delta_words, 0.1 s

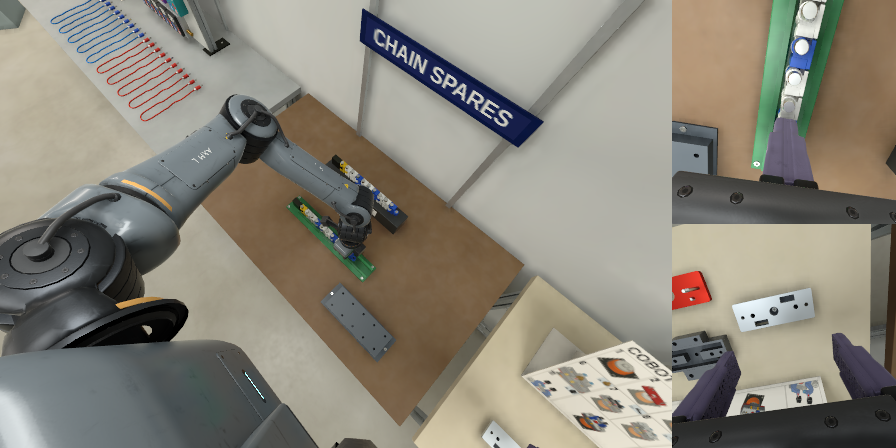R 464 735 -287, 0 100 0, -68 0 73, 94. L 42 853 241, 0 100 0, 71 1 70, 0. Base. Head 47 69. Camera 921, 0 93 36, 100 0 0

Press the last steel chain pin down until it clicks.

R near 1 L left 1 down 3 tipaway 0 B500500500
